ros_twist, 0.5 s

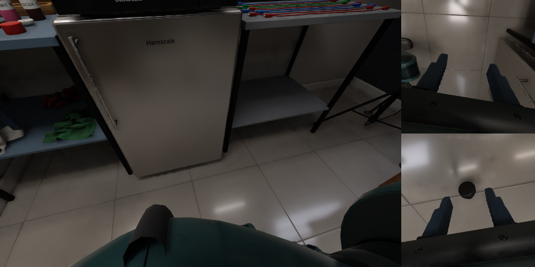R 147 -414 56, 19 -5 -98, -2 100 -5, 50. L 456 352 680, 0 -1 -100, 99 -15 0, 60. Base. Head -13 46. Camera 108 -18 950, 68 -16 -72, -23 -97 0

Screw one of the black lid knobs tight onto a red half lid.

right_twist: {linear: {x: 0.000, y: -0.003, z: -0.003}, angular: {x: 0.00, y: 0.00, z: 0.00}}
right_gripper: {position: 0.050}
left_twist: {linear: {x: 0.000, y: 0.000, z: 0.000}, angular: {x: 0.00, y: 0.00, z: 0.00}}
left_gripper: {position: 0.060}
cmd_vel: {linear: {x: 0.000, y: 0.000}, angular: {z: 0.000}}
head: {pan: 0.00, tilt: 0.00}
